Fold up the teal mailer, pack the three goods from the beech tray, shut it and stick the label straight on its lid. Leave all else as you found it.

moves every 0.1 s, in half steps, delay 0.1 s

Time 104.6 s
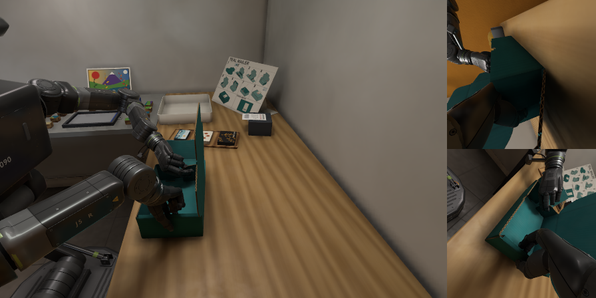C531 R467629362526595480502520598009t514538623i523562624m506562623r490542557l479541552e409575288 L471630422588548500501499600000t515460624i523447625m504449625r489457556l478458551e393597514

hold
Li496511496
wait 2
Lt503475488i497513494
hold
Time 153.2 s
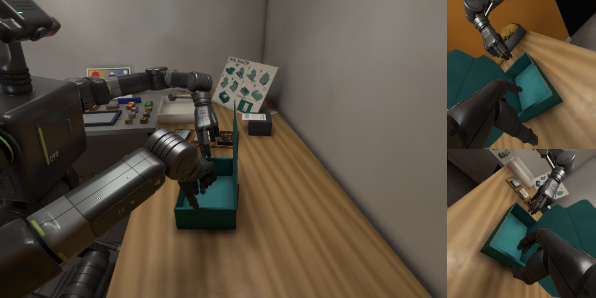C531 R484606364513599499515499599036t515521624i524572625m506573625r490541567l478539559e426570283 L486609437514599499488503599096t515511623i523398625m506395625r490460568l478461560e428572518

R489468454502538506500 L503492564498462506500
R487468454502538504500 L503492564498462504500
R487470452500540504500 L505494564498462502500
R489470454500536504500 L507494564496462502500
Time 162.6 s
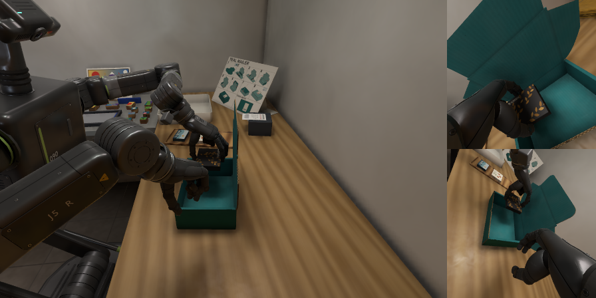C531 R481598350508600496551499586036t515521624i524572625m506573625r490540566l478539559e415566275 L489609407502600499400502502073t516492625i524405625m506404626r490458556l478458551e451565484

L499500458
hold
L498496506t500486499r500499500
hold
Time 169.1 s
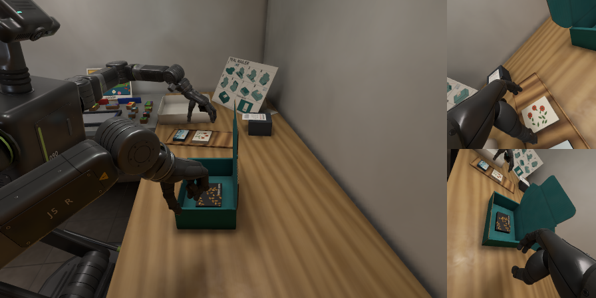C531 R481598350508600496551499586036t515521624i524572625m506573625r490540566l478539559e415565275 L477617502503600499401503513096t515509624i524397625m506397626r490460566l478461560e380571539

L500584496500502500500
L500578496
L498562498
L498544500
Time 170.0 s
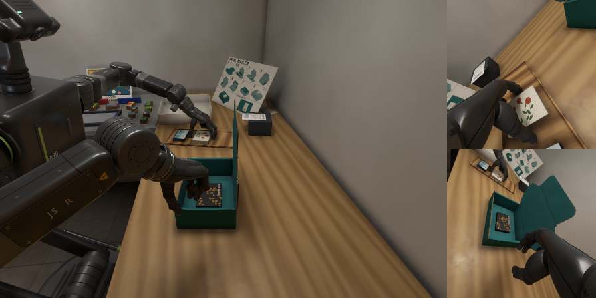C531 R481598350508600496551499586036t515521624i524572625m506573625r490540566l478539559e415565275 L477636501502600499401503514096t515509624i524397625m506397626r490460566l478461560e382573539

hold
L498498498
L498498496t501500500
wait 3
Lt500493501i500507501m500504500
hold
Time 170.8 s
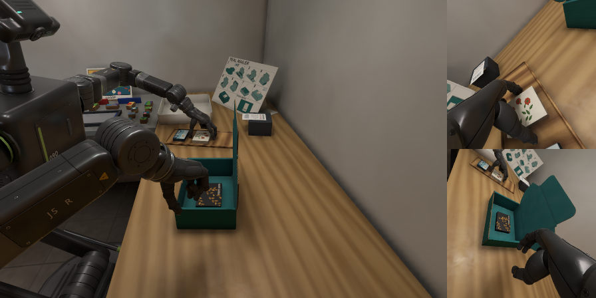C531 R481598350508600496551499586036t515521624i524572625m506573625r490540566l478539559e415565275 L477637501502600499401503514096t515509624i524397625m506397626r490460566l478461560e382573538

Lm500504499
L500498500t500495500i500503500m500504500
L500498500i500503500m500505500
Lt500495500m500505500
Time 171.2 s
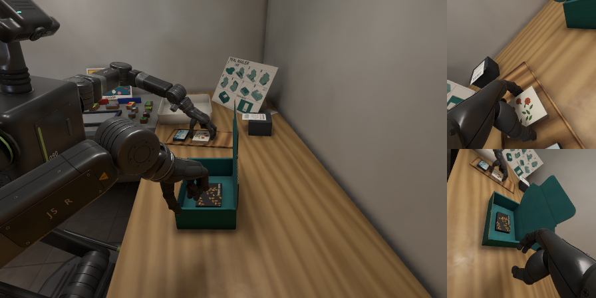C531 R481598350508600496551499586036t515521624i524572625m506573625r490540566l478539559e415565275 L477636501502600499401502514083t515503624i524406626m506403625r490460566l478461560e382573539

Lt500494500i500503499m500505500
Lt500494500m500505500
Lt500494500i500503500m500505500
Lt500494500i500506500m500505500
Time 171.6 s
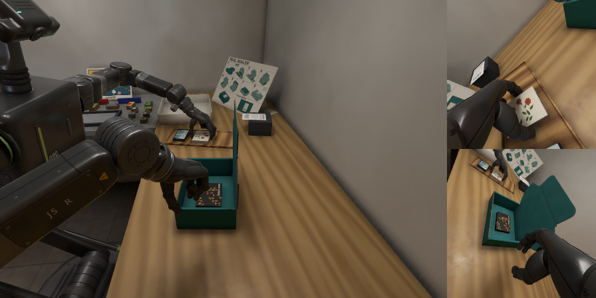C531 R481598350508600496551499586036t515521624i524572625m506573625r490540566l478539559e415565275 L477636501502600499401502514074t515498624i524409625m506410625r490460566l478461560e382573539

Lt500498500m500501500
Lt500497500i500499500
Lt500491501i500501501m500503500r500500499l501500499
Lt500485501i500504501m500506500r500500497l501500497
Lt501482500i499508500m500507499
Lm500507499r500500497l501500497
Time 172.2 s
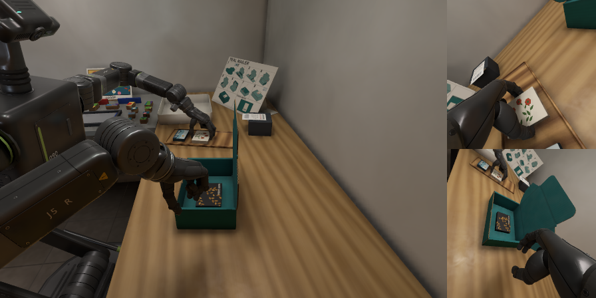C531 R481598350508600496551499586036t515521624i524572625m506573625r490540566l478539559e415565275 L477636501502600499401502514071t515497624i524411626m506411625r490460564l479461557e382573539

Lr500500497l501499497
hold
Lr500500497l500500498
Lr500499497l500500498
L500486500
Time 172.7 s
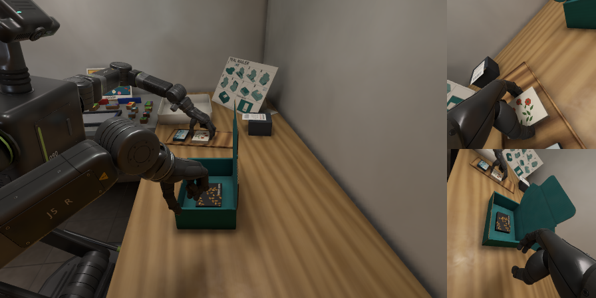C531 R481598350508600496551499586036t515521624i524572625m506573625r490540566l478539559e415565275 L477636501502600499401502514070t515497624i523411625m506411625r490460560l479460554e382573539

L500464500
L500436500t500484500i500507500r500499498l500499498
L498416498
L498406490
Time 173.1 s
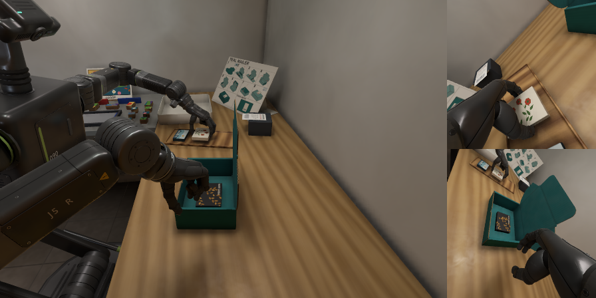C531 R481598350508600496551499586036t515521624i524572625m506573625r490540566l478539559e415565275 L477628501502600499401503514070t515496624i524411625m506411625r490459557l479460552e381572539

L500406476r499499499l500499499
L505424450
L507450422500498500500e554492495
L511474400500496500500e570490489
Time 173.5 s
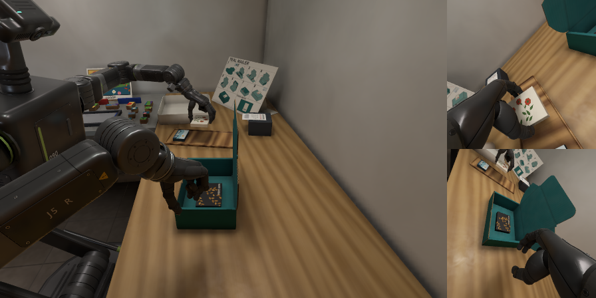C531 R481598350508600496551499586036t515521624i524572625m506573625r490540566l478539559e415565275 L478612495503600499401503514070t515496624i524411625m506411625r490458556l478459551e386571538

L512488392500496500500
L512496390500496500500
L512496390500496500500
L510498390500496500500
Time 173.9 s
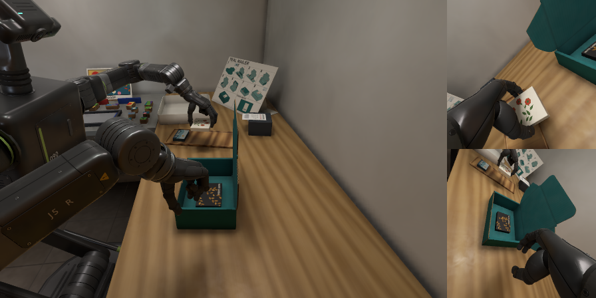C531 R481598350508600496551499586036t515521624i524572625m506573625r490540566l478539559e415566275 L480610473503600499401503511070t515496624i524411625m506411625r490458556l478458551e403569533

L510498392500496500500
L510498390500496500500e599488443
L512496390500496500500e597486435
L512496390500496500500e595486425
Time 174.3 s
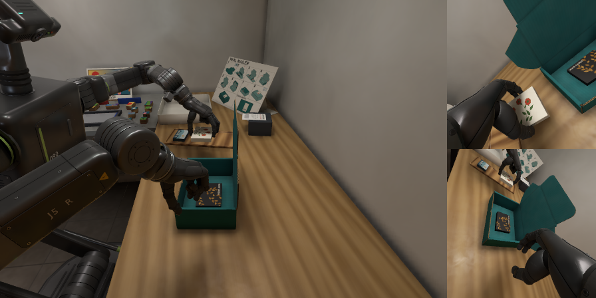C531 R481598350508600496551499586036t515521624i524572625m506573625r490540566l478539559e415566275 L483610452502600499400502508070t515496624i524411625m506411625r490458556l478458551e423567523

L512496390e589490419
L512498390500496500500e583492415
L512496392e575492407
L510498392500496498500e569494399
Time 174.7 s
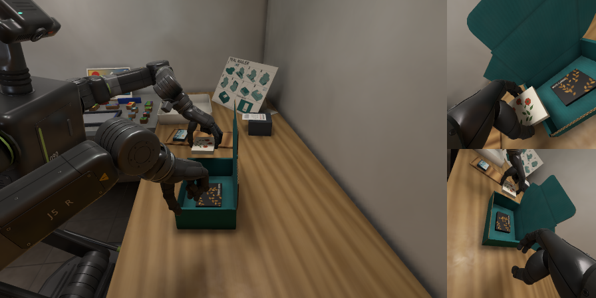C531 R481598350508600496551499586036t515521624i524572625m506573625r490540566l478539559e415565275 L486610429502600499400502505070t515496624i524411625m506411625r490458556l478458551e440565505

L510496392500496498500e562496397
L510498392498496500500e554496393
L512496392498496500500e544492395
L507498416
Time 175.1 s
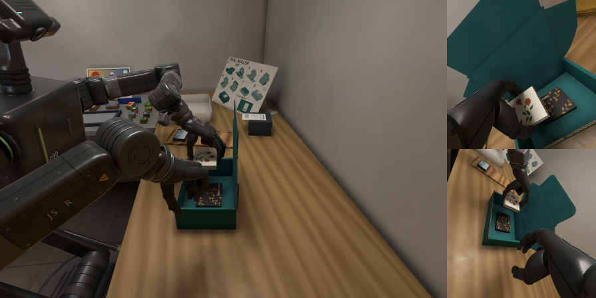C531 R481598350508600496551499586036t515521624i524572625m506573625r490540566l478539559e415566275 L488610407502600499400502503070t515496624i524411625m506411625r490458556l478458551e451564484

L503496458
hold
hold
Lt502485500r500499499
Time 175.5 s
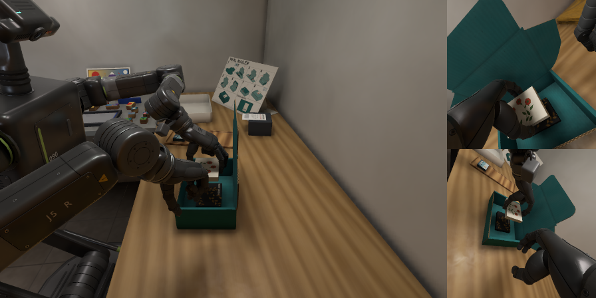C531 R481598350508600497551499586036t515521624i524572625m506573625r490540566l478539559e415565275 L489609398502600499400502502070t515496624i524411625m506411625r490458556l478458551e453564479

hold
hold
L498498502
L498498504
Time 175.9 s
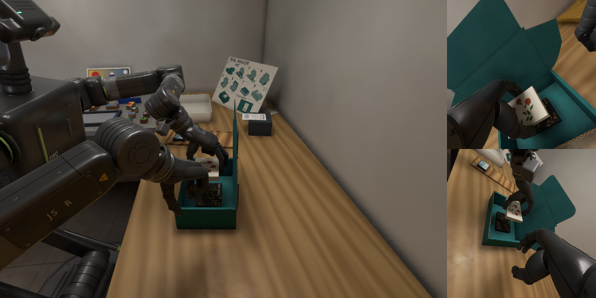C531 R481598350508600497551499586036t515521624i524572625m506573625r490540566l478539559e415565275 L489609399502600499400502502070t516496624i524411625m506411625r490457556l478458551e453564479

hold
hold
hold
L498526502t500485500
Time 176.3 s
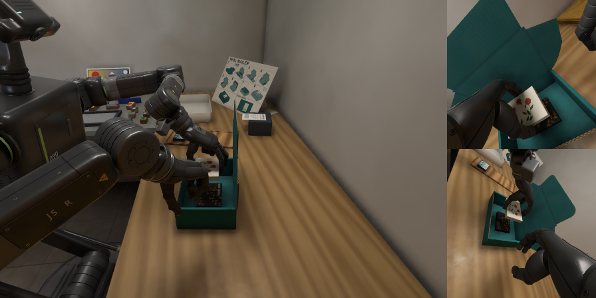C531 R481598350508600497551499586036t515521624i524572625m506573625r490540566l478539559e415565275 L489610399502600499400502502070t516496624i524411625m506411625r490457556l478458551e453564479

L498554502
L498572502
L498564502
L498558500e502528496
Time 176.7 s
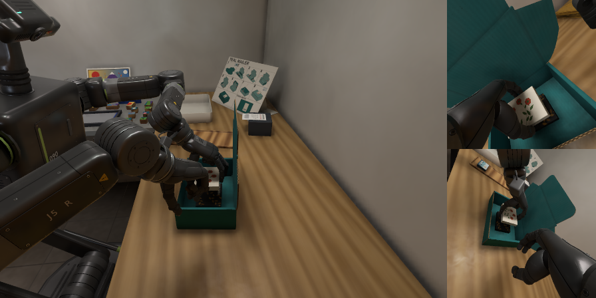C531 R481598350508600497551499586036t515521624i524572625m506573625r490540566l478539559e415565275 L489622399502600499400502502070t516496624i524411625m506411625r490457556l478458551e453571479

L498552500
L498540500
L498526502
L498512502
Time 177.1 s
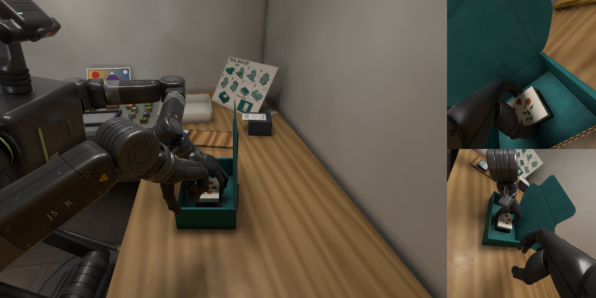C531 R481598350508600497551499586036t515521624i524572625m506573625r490540566l478539559e415566275 L489631399502600499400502502070t516496624i524411625m506411625r490457556l478458551e453575479

hold
L498498502
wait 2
Lt499492500i500504500m500504500
Lt500499500i500501500m500501500
Lt500501500i500499500m500499500
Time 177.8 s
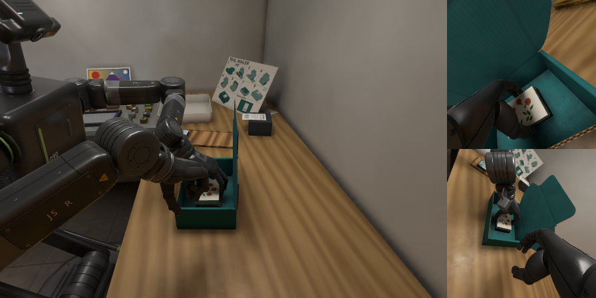C531 R481598350508600497551499586036t515521624i524572625m506573625r490540566l478539559e415566275 L489632399502600499400502502071t515496624i524411625m506411625r490457556l478458551e453576479

Lt500501500i500498500m500498500
Lt500502500i500497500m500497500
Lt500502500i500497500m500497500
Lt500508500i500492500m500492500r500501504l500501503
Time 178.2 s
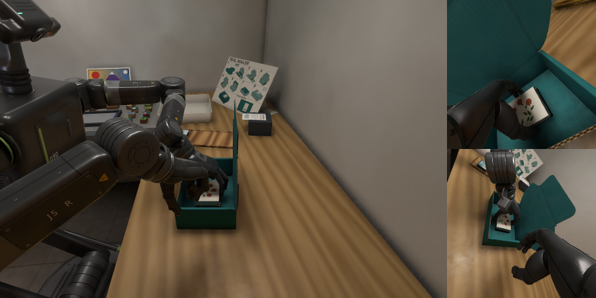C531 R481598350508600497551499586036t515521624i524572625m506573625r490540566l478539559e415566275 L489631399502600499400502502076t515499624i524408625m506408625r490457556l478458551e453576479

hold
Lr500502507l501502506
Lm500498500r500501504l501501503
L498474502l500500502
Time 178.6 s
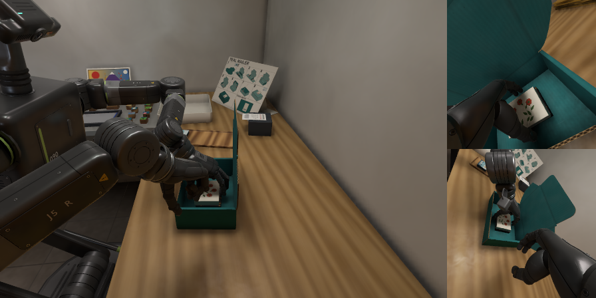C531 R481598350508600497551499586036t515521624i524572625m506573625r490540566l478539559e415566275 L489631399502600499400502502091t515506624i524401625m506401625r490459561l478460555e453576479

L498428502r500500502l500500502
L496394514r500500502e496442512
L488392532r500500502e488436532
L477420562500502500500r500500502l500500502
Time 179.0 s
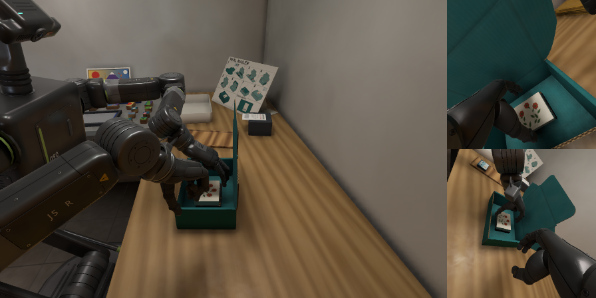C531 R481598350508600497551499586036t515521624i524572625m506573625r490540566l478539559e415565275 L489617400503600499400503502091t515507624i524401625m506400625r490459564l478461558e452566482

L467458590
L462490609500504500500l501500501
L460500615500504500500
L458504615502504502500e428506609
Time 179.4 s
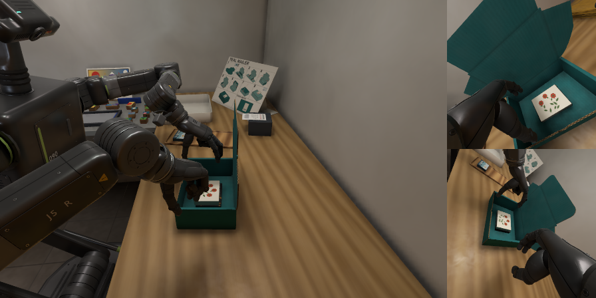C531 R481598350508600497551499586036t515521624i524572625m506573625r490540566l478539559e415565275 L482610418503600498400503504091t515507624i524401625m506400625r490459566l479461559e442566502

L458504611502504502500e418504603
L458506611500504500500e405508599
L458506611500504500500e391510598
L458506615500504500500
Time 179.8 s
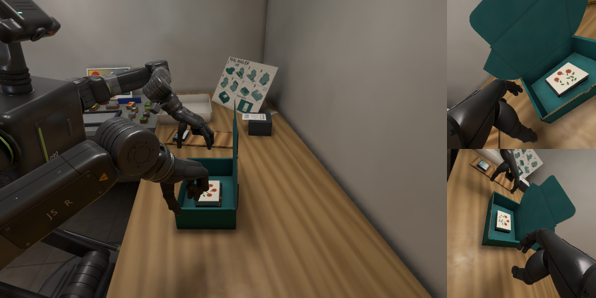C531 R481598350508600497551499586036t515521624i524572625m506573625r490540566l478539559e415566275 L474611440503600499400503507091t515507624i524401625m506400625r490459566l479461559e424567522

L460504613500504500500
L460504611500504502500
L458506613500504502500
L458504613500504500500
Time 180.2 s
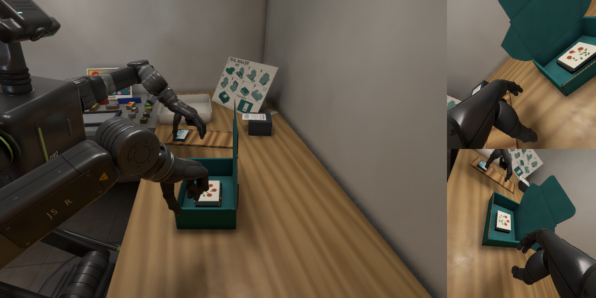C531 R481598350508600497551499586036t515521624i524572625m506573625r490540566l478539559e415566275 L466612463502600498400502510091t515507624i524401625m506400625r490459566l479461559e396570536

L458504613500504500500
L458504613502504500500
L458506611502504500500
L460504613500504500500e380508490
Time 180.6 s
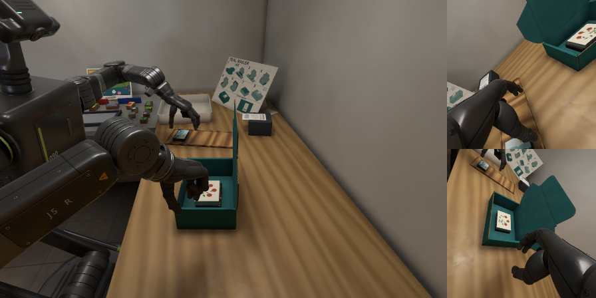C531 R481598350508600497551499586036t515521624i524572625m506573625r490540566l478539559e415566275 L458614486502600499401503513091t515507624i524401625m506400625r490459566l479461559e368571539

L460504613500504500500e392514484
L469502586500504500500
L481502544
hold
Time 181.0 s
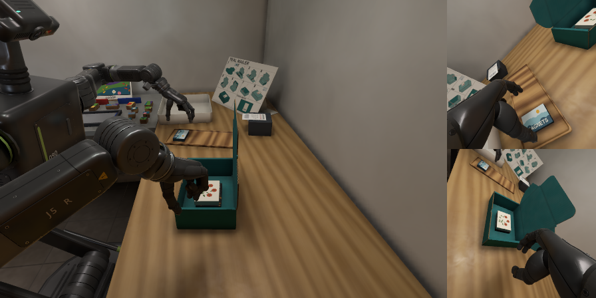C531 R481598350508600496551499586036t515521624i524572625m506573625r490540566l478539559e415565275 L451615506503600498401503515091t515507624i524401625m506400625r490459566l479461559e352573536

hold
L502498498
hold
hold
